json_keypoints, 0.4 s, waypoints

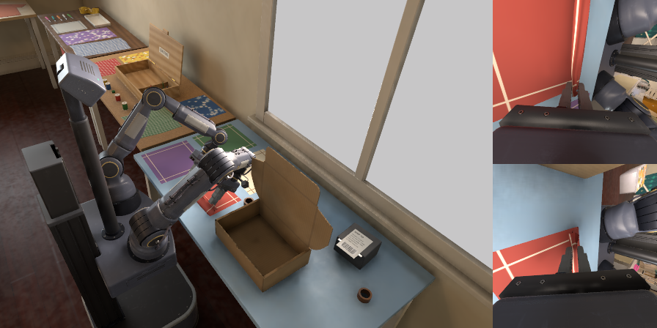R 353 -146 32, -71 -2 -71, -71 -3 71, 10. L 346 38 31, -71 -2 -71, -70 -2 71, 11. Base. Camera -163 -1043 1070, 47 62 -63, 81 -58 3
{"right": {"points": [437.4, -143.4, 116.6, 363.2, -145.5, 21.0, 342.0, -146.3, 42.2]}, "left": {"points": [431.3, 40.8, 115.6, 335.2, 37.5, 42.1, 357.3, 38.2, 19.9]}, "base": [0.0, 0.0, 0.000]}

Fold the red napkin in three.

{"right": {"points": [439.9, -142.9, 124.3, 378.2, -144.7, 16.4, 332.2, -146.4, 62.3]}, "left": {"points": [433.6, 40.4, 123.5, 325.5, 36.7, 62.0, 372.0, 38.2, 15.5]}}
